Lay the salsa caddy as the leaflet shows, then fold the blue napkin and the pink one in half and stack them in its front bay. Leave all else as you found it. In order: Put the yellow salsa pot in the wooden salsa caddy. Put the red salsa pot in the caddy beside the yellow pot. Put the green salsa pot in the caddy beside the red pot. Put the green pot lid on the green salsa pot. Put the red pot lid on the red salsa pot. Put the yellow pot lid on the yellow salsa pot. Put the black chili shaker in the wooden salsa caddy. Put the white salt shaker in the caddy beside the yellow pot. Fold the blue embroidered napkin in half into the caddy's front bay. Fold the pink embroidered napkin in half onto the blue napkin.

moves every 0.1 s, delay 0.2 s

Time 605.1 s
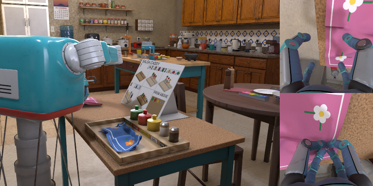C513 R419593610507599486472488405006t500489621i509500620m500509620r494500619e467527569 L390589655491599514595512473090t500552623i551500623m500448623r449500623e328519625

hold
hold
hold
hold
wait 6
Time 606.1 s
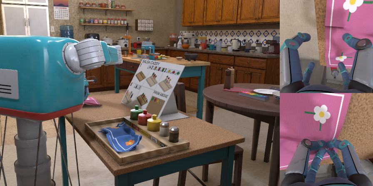C513 R419593610507599486472488405006t500489621i509500620m500509620r494500619e467527569 L390589655491599514595512473090t500552623i551500623m500448623r449500623e328519625

hold
hold
hold
hold
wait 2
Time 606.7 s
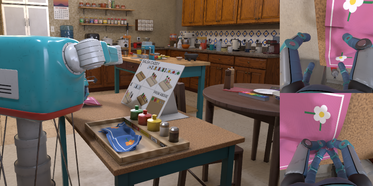C513 R419593610507599486472488405006t500489621i509500620m500509620r494500619e467527569 L390589655491599514595512473090t500552623i551500623m500448623r449500623e328519625

hold
hold
hold
hold
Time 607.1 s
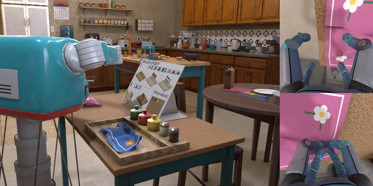C513 R419593610507599486472488405006t500489621i509500620m500509620r494500619e467527569 L390589655491599514595512473090t500552623i551500623m500448623r449500623e328519625

hold
hold
hold
hold
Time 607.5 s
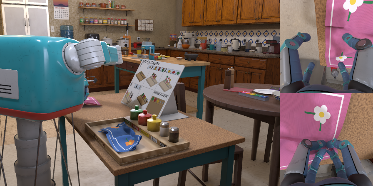C513 R419593610507599486472488405006t500489621i509500620m500509620r494500619e467527569 L390589655491599514595512473090t500552623i551500623m500448623r449500623e328519625

hold
hold
hold
hold
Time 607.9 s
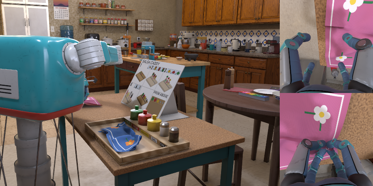C513 R419593610507599486472488405006t500489621i509500620m500509620r494500619e467527569 L390589655491599514595512473090t500552623i551500623m500448623r449500623e328519625

hold
hold
hold
hold
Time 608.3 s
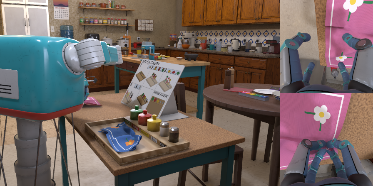C513 R419593610507599486472488405006t500489621i509500620m500509620r494500619e467527569 L390589655491599514595512473090t500552623i551500623m500448623r449500623e328519625

hold
hold
hold
hold
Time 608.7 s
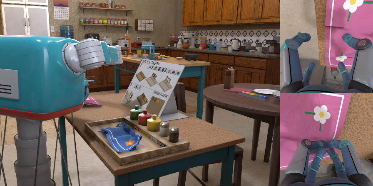C513 R419593610507599486472488405006t500489621i509500620m500509620r494500619e467527569 L390589655491599514595512473090t500552623i551500623m500448623r449500623e328519625

hold
hold
hold
hold
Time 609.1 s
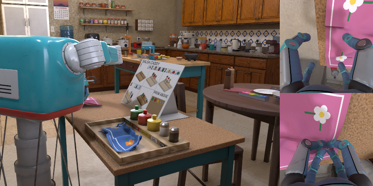C513 R419593610507599486472488405006t500489621i509500620m500509620r494500619e467527569 L390589655491599514595512473090t500552623i551500623m500448623r449500623e328519625

hold
hold
hold
hold
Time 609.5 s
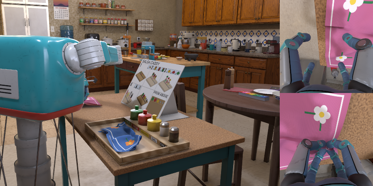C513 R419593610507599486472488405006t500489621i509500620m500509620r494500619e467527569 L390589655491599514595512473090t500552623i551500623m500448623r449500623e328519625

hold
hold
hold
hold
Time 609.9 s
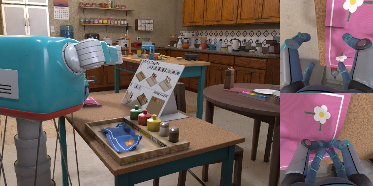C513 R419593610507599486472488405006t500489621i509500620m500509620r494500619e467527569 L390589655491599514595512473090t500552623i551500623m500448623r449500623e328519625

hold
hold
hold
hold
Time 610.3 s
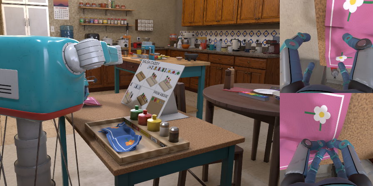C513 R419593610507599486472488405006t500489621i509500620m500509620r494500619e467527569 L390589655491599514595512473090t500552623i551500623m500448623r449500623e328519625

hold
hold
hold
hold
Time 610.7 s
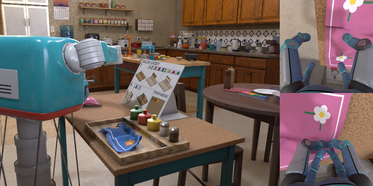C513 R419593610507599486472488405006t500489621i509500620m500509620r494500619e467527569 L390589655491599514595512473090t500552623i551500623m500448623r449500623e328519625

hold
hold
hold
hold
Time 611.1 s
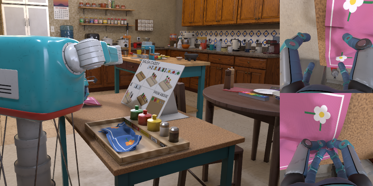C513 R419593610507599486472488405006t500489621i509500620m500509620r494500619e467527569 L390589655491599514595512473090t500552623i551500623m500448623r449500623e328519625

hold
hold
hold
hold
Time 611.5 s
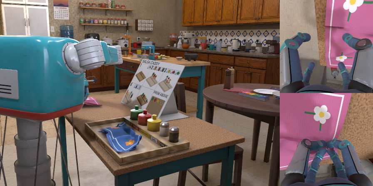C513 R419593610507599486472488405006t500489621i509500620m500509620r494500619e467527569 L390589655491599514595512473090t500552623i551500623m500448623r449500623e328519625

hold
hold
hold
hold
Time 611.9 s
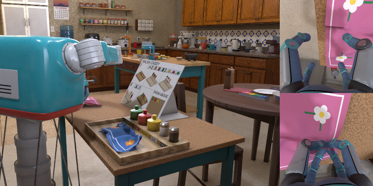C513 R419593610507599486472488405006t500489621i509500620m500509620r494500619e467527569 L390589655491599514595512473090t500552623i551500623m500448623r449500623e328519625

hold
hold
hold
hold
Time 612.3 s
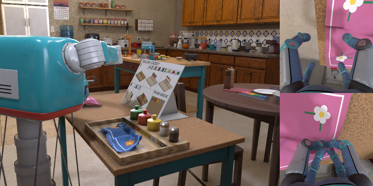C513 R419593610507599486472488405006t500489621i509500620m500509620r494500619e467527569 L390589655491599514595512473090t500552623i551500623m500448623r449500623e328519625

hold
hold
hold
hold
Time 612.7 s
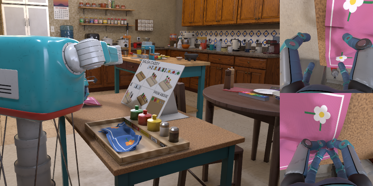C513 R419593610507599486472488405006t500489621i509500620m500509620r494500619e467527569 L390589655491599514595512473090t500552623i551500623m500448623r449500623e328519625

hold
hold
hold
hold
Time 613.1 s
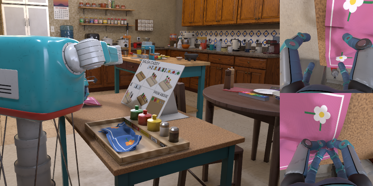C513 R419593610507599486472488405006t500489621i509500620m500509620r494500619e467527569 L390589655491599514595512473090t500552623i551500623m500448623r449500623e328519625

hold
hold
hold
hold
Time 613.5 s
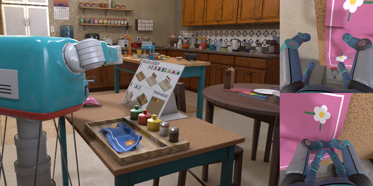C513 R419593610507599486472488405006t500489621i509500620m500509620r494500619e467527569 L390589655491599514595512473090t500552623i551500623m500448623r449500623e328519625

hold
hold
hold
hold
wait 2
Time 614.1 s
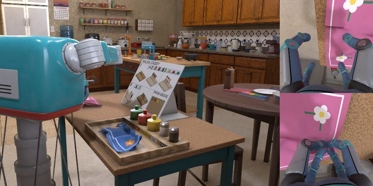C513 R419593610507599486472488405006t500489621i509500620m500509620r494500619e467527569 L390589655491599514595512473090t500552623i551500623m500448623r449500623e328519625

hold
hold
hold
hold
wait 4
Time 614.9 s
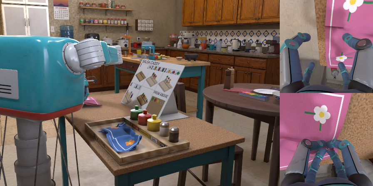C513 R419593610507599486472488405006t500489621i509500620m500509620r494500619e467527569 L390589655491599514595512473090t500552623i551500623m500448623r449500623e328519625

hold
hold
hold
hold
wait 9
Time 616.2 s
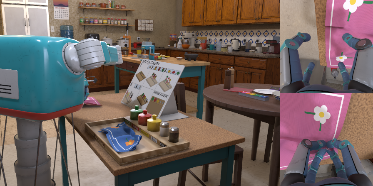C513 R419593610507599486472488405006t500489621i509500620m500509620r494500619e467527569 L390589655491599514595512473090t500552623i551500623m500448623r449500623e328519625

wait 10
L502500499t500497500i499500500m500502500r501500500
L504501498499500499500t500489500i490500500m500510500r509500500
L506502499t500488500i488500500m500512500r511500500
L506503500t500499500i498500500m500502500r502500500
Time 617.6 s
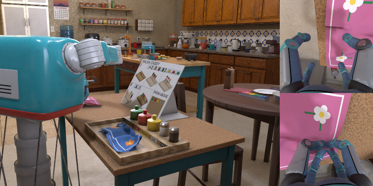C513 R419593610507599486472488405006t500489621i509500620m500509620r494500619e467527569 L391590655492599514595512473088t500550623i551500623m500449623r449500623e329520625

L506505500t500497499i494500499m500506499r506500499
L505507499t500500499i499500500m500501500r501500500
L504508499t500495499i493500499m500506499r506500499
L504509499t500498500i498500500m500502500r502500500
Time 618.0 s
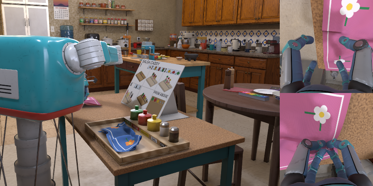C513 R419593610507599486472488405006t500489621i509500620m500509620r494500619e467527569 L394592655492599513596511473071t500543623i542500623m500458623r457500623e332522625

L502509499t500497501i495500500m500505500r505500500
L500508499t500500501i501500501m500500501r500500501
L500507499i501500500
L500506499m500498500r499500500
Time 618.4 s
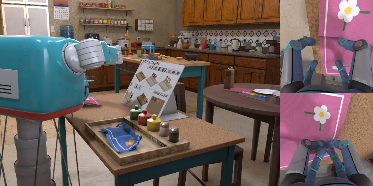C513 R419593610507599486472488405006t500489621i509500620m500509620r494500619e467527569 L395596655492599513596511473064t500539623i538500623m500462623r461500623e333524625

L500503499
hold
hold
hold
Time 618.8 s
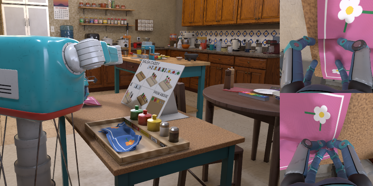C513 R419593610507599486472488405006t500489621i509500620m500509620r494500619e467527569 L395598655493599513596511473066t500539623i539500623m500460623r460500623e333525625

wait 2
L500501499t500495500i495500500m500505500r505500500
L501502498t500488500i488500500m500512500r512500500
L501502497i488500500m500512500r512500500
L500502497t500488500i488500500m500512500r512500500
L499502498t500498500i498500500m500502500r502500500
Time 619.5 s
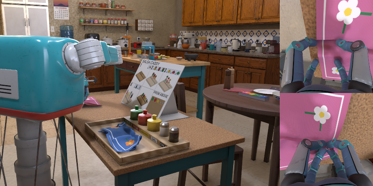C513 R419593610507599486472488405006t500489621i509500620m500509620r494500619e467527569 L396599655493599513596510473050t500532623i531500623m500469623r468500623e334525625

L499502498t500495498i495500498m500505498r505500498
L499502497t500495498i495500498m500505498r505500498
L500501497t500495499i495500499
L500501497
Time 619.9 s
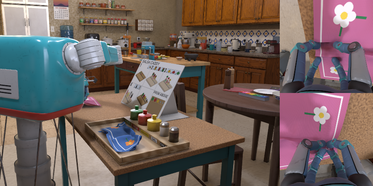C513 R419593610507599486472488405006t500489621i509500620m500509620r494500619e467527569 L397599654493599513596510473038t500527622i524500622m500475622r475500622e335526625

L500500497
L500500497m500501500r501500500
L501500497i499500500m500501500r502500500
hold
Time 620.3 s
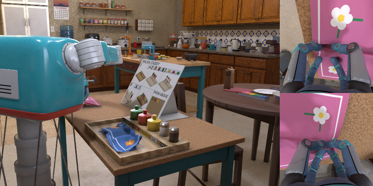C513 R419593610507599486472488405006t500489621i509500620m500509620r494500619e467527569 L397599654493599513596511473032t500523621i522500622m500478621r478500621e335526625

Lt500500501i499500500m500501500
Li499500500m500501500
Lt500500501r501500500
L499500498i499500500m500502500
Lt500499500i498500500r502500500
hold
Lm500501500
Lm500501500r501500500
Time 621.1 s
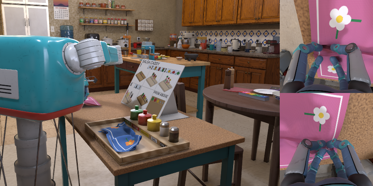C513 R419593610507599486472488405006t500489621i509500620m500509620r494500619e467527569 L398599653493599513596511473027t500521622i519500622m500481621r481500621e335526625

Lt500499500i499500500
Lm500501500
Lr501500500
hold
Li499500500m500501500
hold
hold
Lt500499500
hold
Lr501500500
hold
hold
Lm500501500
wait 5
Lm500499500
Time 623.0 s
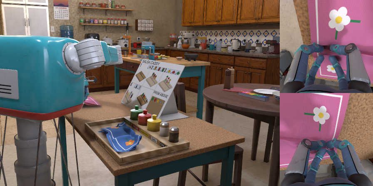C513 R419593610507599486472488405006t500489621i509500620m500509620r494500619e467527569 L398599653493599513596511473024t500520621i517500622m500483621r483500621e336526625

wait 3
Lm500501500
hold
Lt500495499i494500498m500506498r505500498
L499499498t500490496i487500493m500513493r513500493
L500499497t500486493i481500489m500518489r519500489
L501498497t500489494m500515491r515500491
L502498497t500493497i490500495m500510495r510500495
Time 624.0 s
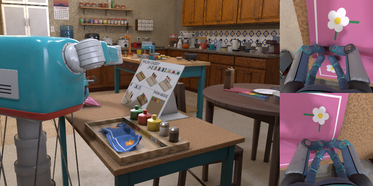C513 R419593610507599486472488405006t500489621i509500620m500509620r494500619e467527569 L398600653492599513596511473009t500513619i509500618m500491617r491500618e336526625

L501498497t500496499r509500496
L501499497t500496499m500510495r509500496
Lt500495498i490500495m500511494r510500495
L501499498t500493497i489500494m500512493
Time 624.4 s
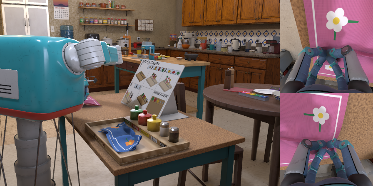C513 R419593610507599486472488405006t500489621i509500620m500509620r494500619e467527569 L398600652492599513596511473001t500508617i505500617m500493617r495500617e336526625

Lm500513493r511500494
Lt500493496i488500493m500514492r511500493
Lt500492496r511500493
L499497499m500515491r512500493
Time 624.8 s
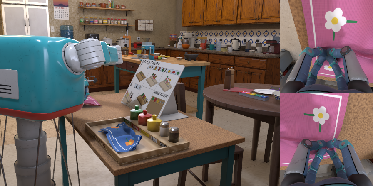C513 R419593610507599486472488405006t500489621i509500620m500509620r494500619e467527569 L399600651492599513596511473001t500508619i505500618m500493618r495500618e336526625

L499495499i487500492
L500492500t500491495r513500492
L500491499m500516490
L500489499i486500491
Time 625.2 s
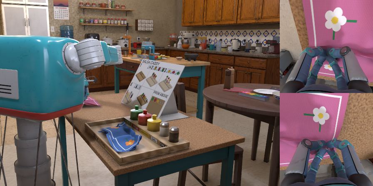C513 R419593610507599486472488405006t500489621i509500620m500509620r494500619e467527569 L398599651492599513596511473001t500508619i505500618m500493619r495500618e336525625

L499488499t500502504i504500505m500498504r496500505
L499487500501500500500
L500487500t500500503i502500504m500500503r498500504
L500490499t500496500i497500501m500504500r503500501
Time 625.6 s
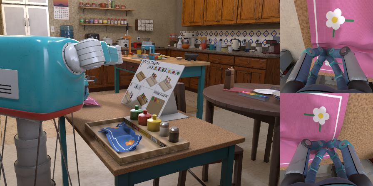C513 R419593610507599486472488405006t500489621i509500620m500509620r494500619e467527569 L398595651492599513596511473005t500509622i507500621m500491622r493500621e335523625

L500495499t500494500i495500500m500506500r505500500
Lt500494499i494500499m500506499r506500499
Lt500494497i493500496m500508496r507500496
Lt500493496i491500495m500509495r509500495
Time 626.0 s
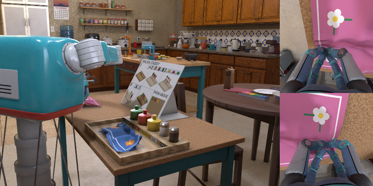C513 R419593610507599486472488405006t500489621i509500620m500509620r494500619e467527569 L398592652492599514596511473003t500508625i508500624m500492625r493500624e335521625

Li491500496r508500496
Li492500496
hold
Li492500496r508500496
Lt500494497
Li493500496
hold
Lr507500496
Lm500508496
hold
Lt500495497
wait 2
Lm500507496
hold
Li494500496
hold
Lr506500497
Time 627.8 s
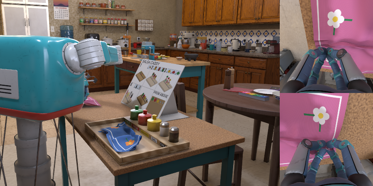C513 R419593610507599486472488405006t500489621i509500620m500509620r494500619e467527569 L399592652492599514596511473001t500507624i507500623m500493624r493500624e335521625

hold
Lt500495497
Li494500497
hold
hold
hold
hold
Lt500496497
Lm500506496
hold
hold
Lr505500497
hold
hold
hold
hold
hold
Lr505500497
hold
hold
hold
hold
Lm500506497
hold
hold
hold
hold
Lt500496498i495500497
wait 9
Lm500505497
hold
hold
Lr504500497
hold
hold
hold
hold
Lt500499500i499500501m500501500r500500501
Li499500500
Li499500500m500502500
Lt500499497i497500497m500502497r502500497
Lt500498497i495500497m500504497r503500497
Lm500504497
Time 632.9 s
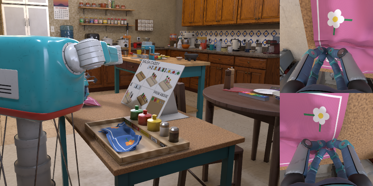C513 R419593610507599486472488405006t500489621i509500620m500509620r494500619e467527569 L399592652492599514596511473004t500509622i507500623m500492623r493500623e335521625

hold
Li496500498
hold
Lr503500499
hold
hold
hold
hold
hold
hold
hold
hold
Lr504500499
Lm500504498
Lr504500498
hold
hold
Lr503500498
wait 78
L500497498t500501500i499500499m500501499r500500499
L501496497t500512502i512500501m500489501r488500502
L502496497t500522501i526500501m500475501r475500502
L503496497t500523500i529500500m500472500r472500501
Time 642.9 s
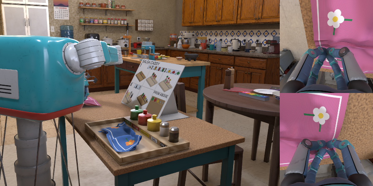C513 R419593610507599486472488405006t500489621i509500620m500509620r494500619e467527569 L399591651492599514596511473005t500510622i507500623m500491623r492500622e335521625

L503496497t500518499i521500500m500480500
L502497496r489500499
L502497496t500504500i504500500
L503498497m500499500r499500500
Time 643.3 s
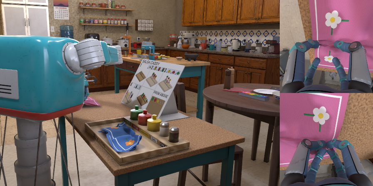C513 R419593610507599486472488405006t500489621i509500620m500509620r494500619e467527569 L400590650492599514596511473056t500535623i534500623m500465623r466500624e336521625

L503498497t500499500
L502498497
Li499500500m500501500r501500500
L501498498
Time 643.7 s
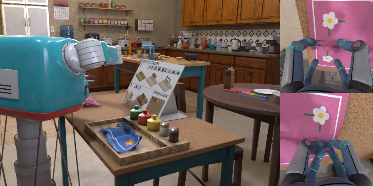C513 R419593610507599486472488405006t500489621i509500620m500509620r494500619e467527569 L401590649492599514596511473060t500537623i536500623m500464623r464500623e337521625

L501499499
hold
L500500500
L499501501
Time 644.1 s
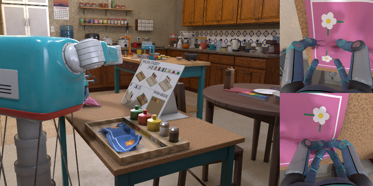C513 R419593610507599486472488405006t500489621i509500620m500509620r494500619e467527569 L402590649492599514596511473059t500536623i536500623m500464623r464500623e337521625

L498502501
L498504501
L499506501
L499508501
